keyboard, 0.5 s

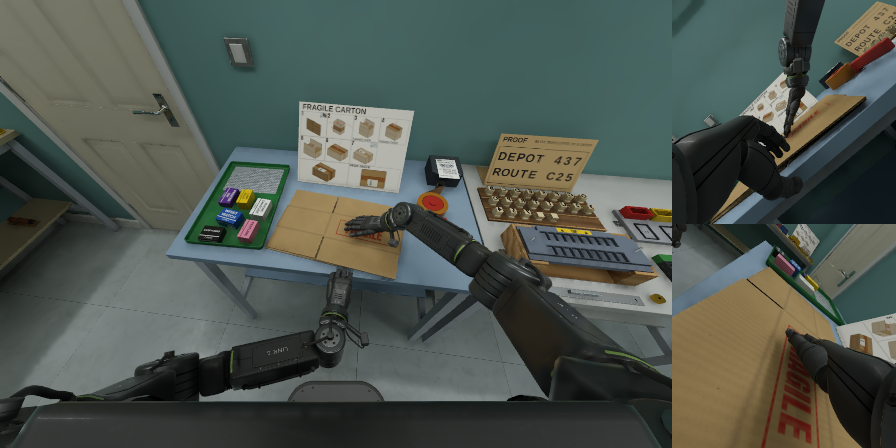R 109 678 460, -1 100 1, -88 -1 47, 25, tips 47 87 62, 22 120 81, -2 129 85, -15 121 82, -34 103 71. L 30 648 282, 11 81 58, -15 59 -80, 34, tips 12 -16 104, 18 -63 105, 3 -63 105, -10 -63 102, -23 -65 92. Base. Head 0 52. Camera 1529, 0 79 61, 100 0 0

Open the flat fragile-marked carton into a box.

R> a4 r1 s29 k1 q1 l1 x15 middle 3 -1 1
